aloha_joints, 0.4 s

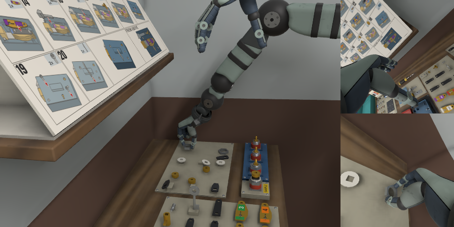R joints 103 19 -6 72 9 5 16, 596 -435 829, 0 0 -100, 80 -60 0, 14, tips 12 20 104, 12 57 105, 5 36 58, -9 34 52. L joints 164 1 45 99 42 -30 7, 488 20 1233, 0 0 -100, -100 0 0, 81, tips 13 10 103, 18 -89 104, 3 -89 105, -11 -90 102. Torso joints 775. Base. Camera 537 585 1320, 10 -93 -34, -99 -9 -6
[2.867, 0.017, 0.790, 1.736, 0.727, -0.529, 0.114, 1.00, 0.013, 0.010, 0.103, 0.018, -0.089, 0.104, 0.003, -0.089, 0.105, -0.011, -0.090, 0.102, 1.803, 0.327, -0.101, 1.250, 0.163, 0.081, 0.274, 0.17, 0.012, 0.020, 0.104, 0.012, 0.057, 0.105, 0.005, 0.036, 0.058, -0.009, 0.034, 0.052, 0.775, 0.000, 0.000, 0.000]

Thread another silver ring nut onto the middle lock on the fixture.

[2.867, 0.018, 0.790, 1.736, 0.727, -0.529, 0.114, 1.00, 0.013, 0.010, 0.103, 0.018, -0.089, 0.104, 0.003, -0.089, 0.105, -0.011, -0.090, 0.102, 2.053, 0.385, -0.304, 1.652, -0.245, 0.268, -0.221, 0.00, 0.014, 0.031, 0.102, 0.014, 0.046, 0.102, 0.005, 0.036, 0.054, -0.009, 0.034, 0.049, 0.775, 0.000, 0.000, 0.000]
